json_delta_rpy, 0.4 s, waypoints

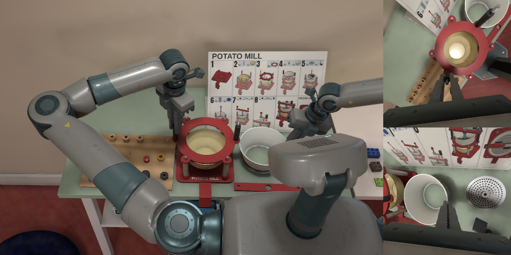R 528 -100 71, 0 32 -95, 1 -95 -32, 2. L 513 279 175, 0 0 -100, -75 -66 0, 16. Base. Camera -299 214 1131, 65 1 -76, 3 -100 1

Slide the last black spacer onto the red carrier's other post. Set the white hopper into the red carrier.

{"right": {"position": {"x": 0.0, "y": 0.1, "z": -0.2}, "rotation": {"roll": -0.3, "pitch": 0.0, "yaw": 0.0}, "grip": 0.00}, "left": {"grip": 0.27}, "base": {"forward": 0.4, "left": -0.2, "turn_left": 0.0}}
